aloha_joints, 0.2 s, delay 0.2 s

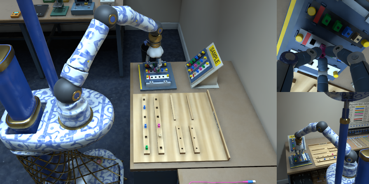R joints -53 44 -12 83 9 53 36, 449 383 84, 3 0 -100, 100 5 3, 9, tips 0 -11 146, 11 7 147, -12 7 147. Torso joints 535. Base. Camera 349 -694 962, 0 70 -71, 100 -1 -1
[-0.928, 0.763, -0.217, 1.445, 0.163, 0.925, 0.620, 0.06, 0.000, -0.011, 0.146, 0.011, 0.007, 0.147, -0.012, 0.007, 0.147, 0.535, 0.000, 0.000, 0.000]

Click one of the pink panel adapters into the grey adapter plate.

[-0.924, 0.767, -0.214, 1.449, 0.165, 0.917, 0.615, 0.00, 0.000, -0.006, 0.144, 0.002, 0.003, 0.143, -0.003, 0.003, 0.143, 0.535, 0.000, 0.000, 0.000]
